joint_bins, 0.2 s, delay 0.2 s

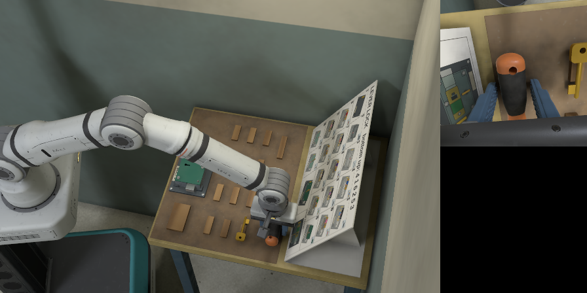R joints 14 55 72 0 53 94, 706 -164 15, 0 0 -100, -95 31 1, 44. Torso joints 516. Base. Camera 645 -918 1544, -4 56 -83, 100 -6 -8

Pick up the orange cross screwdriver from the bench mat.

128 120 127 128 137 128 108 128 128 128 128
